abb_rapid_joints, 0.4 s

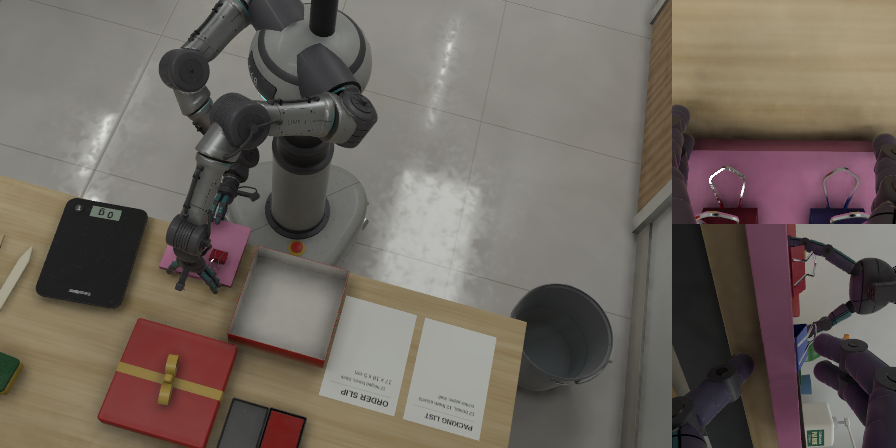R joints 83 -17 42 94 -25 79 -44, 310 168 7, 70 71 0, 0 0 100, 28, tips 0 -20 96, 8 19 97, -8 19 97. L joints 120 -10 -31 82 42 -47 94, 405 265 22, 7 6 -100, 66 -75 0, 83, tips 0 50 96, 8 -49 97, -8 -49 97. Torso joints 183. Camera 545 832 1394, -29 -35 -89, -86 50 9
T_ROB_R: MoveAbsJ [82.9,-16.7,41.5,93.5,-25.3,78.5,-43.5], vmax, fine, tool0;
T_ROB_R: g_MoveTo 28.4;
T_ROB_R: Set_thumb [0.0,-20.3,96.2];
T_ROB_R: Set_index [7.6,19.4,96.7];
T_ROB_R: Set_middle [-7.6,19.4,96.7];
T_ROB_L: MoveAbsJ [120.2,-10.2,-31.2,82.3,41.5,-46.5,93.7], vmax, fine, tool0;
T_ROB_L: g_MoveTo 83.2;
T_ROB_L: Set_thumb [0.0,50.0,96.0];
T_ROB_L: Set_index [7.6,-49.3,96.7];
T_ROB_L: Set_middle [-7.6,-49.4,96.7];
Set_torso [183.2];

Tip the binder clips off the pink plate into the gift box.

T_ROB_R: MoveAbsJ [81.2,-15.0,43.6,93.2,-26.9,77.1,-45.8], vmax, fine, tool0;
T_ROB_R: g_MoveTo 13.0;
T_ROB_R: Set_thumb [0.0,-11.9,96.2];
T_ROB_R: Set_index [7.6,11.1,96.7];
T_ROB_R: Set_middle [-7.6,11.1,96.7];
T_ROB_L: MoveAbsJ [126.7,-10.8,-35.7,79.4,38.1,-52.6,95.4], vmax, fine, tool0;
